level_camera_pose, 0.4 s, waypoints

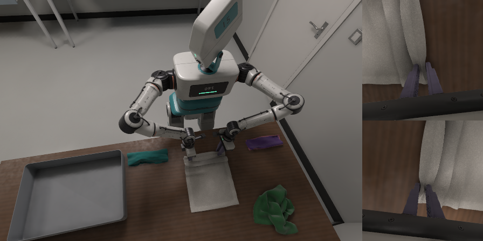R 122 1070 373, 13 99 -11, 20 -13 -97, 16. L 311 1071 412, -8 99 -15, -20 13 97, 17. Base. Camera 1888, 5 86 51, 100 -6 0
R530767343513599489520487403016 L578768353492599485480513597017 B500500500

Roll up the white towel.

R530768344514597482519479404009 L578768353494597478480521596008
